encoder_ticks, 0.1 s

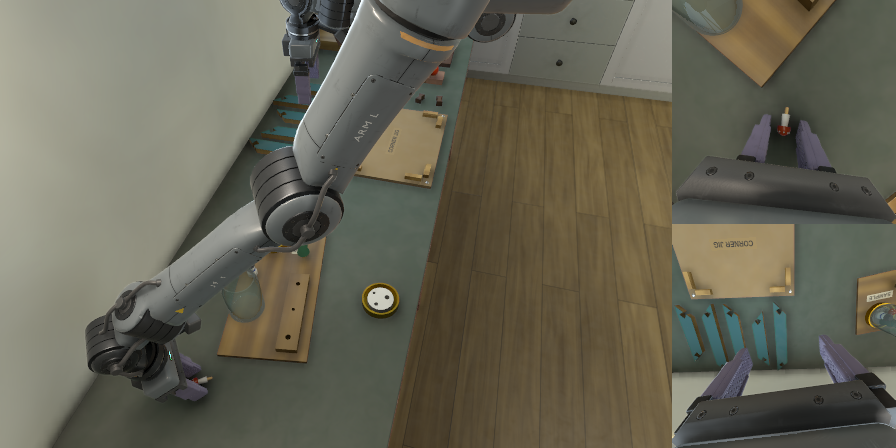R joints -23 4 -3 123 13 -100 -8, 298 -255 1046, 0 0 -100, 0 100 0, 94. L joints 24 5 24 35 8 -77 2, 414 367 837, -27 -17 -95, -54 84 0, 37. Torso joints 703. Base. Camera 83 683 1657, 12 -65 -75, -99 -14 -4
1790,2094,2009,3448,2200,906,1953,94,2316,2110,2319,2445,2133,1175,2073,37,703,0,0,2048

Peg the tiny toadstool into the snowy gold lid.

1790,2094,2009,3448,2200,906,1952,94,2316,2110,2319,2445,2134,1174,2073,15,703,0,0,2048
